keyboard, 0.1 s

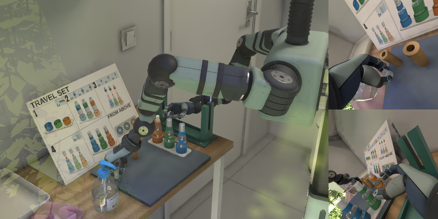R 32 854 1521, -32 4 -95, -95 0 32, 40, tips 13 13 104, 20 66 105, 5 66 105, -8 34 55. L -162 908 1235, 0 100 -1, 99 0 12, 13, tips 13 -25 104, 20 -51 105, 5 -52 104, -8 -34 51. Base. Camera 953, 0 48 88, 100 0 0

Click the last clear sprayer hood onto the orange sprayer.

R> x1 L> d4 r22 w2 e2 x13
